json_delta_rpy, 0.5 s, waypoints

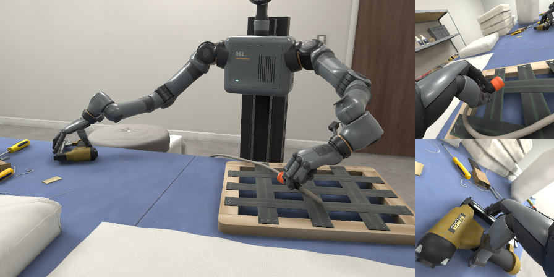R 553 -619 25, 6 -9 -99, 60 -79 11, 96, tips 17 -20 118, 30 111 122, 6 108 124, -18 108 121. L 710 252 95, -4 -38 -92, -68 69 -26, 11, tips 17 -32 123, 25 -63 125, 6 -57 124, -14 -43 56. Camera 1606 340 481, -90 -33 -29, -35 94 1

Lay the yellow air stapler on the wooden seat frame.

{"right": {"position": {"x": -0.5, "y": 0.9, "z": -1.5}, "rotation": {"roll": 0.1, "pitch": 0.2, "yaw": 0.0}, "grip": 0.96, "thumb": {"thumb_x": -0.1, "thumb_y": 13.2, "thumb_z": 5.2}, "index": {"index_x": -1.1, "index_y": -9.2, "index_z": 3.5}, "middle": {"middle_x": 0.0, "middle_y": -6.3, "middle_z": 0.5}, "ring": {"ring_x": 0.1, "ring_y": -2.7, "ring_z": 0.5}}, "left": {"position": {"x": 0.4, "y": 0.3, "z": -0.7}, "rotation": {"roll": 0.1, "pitch": -0.2, "yaw": -0.3}, "grip": 0.00, "thumb": {"thumb_x": -0.5, "thumb_y": -30.4, "thumb_z": -12.4}, "index": {"index_x": -1.9, "index_y": 21.4, "index_z": -8.8}, "middle": {"middle_x": 0.0, "middle_y": 16.6, "middle_z": -10.6}, "ring": {"ring_x": 0.1, "ring_y": 0.4, "ring_z": 0.0}}}
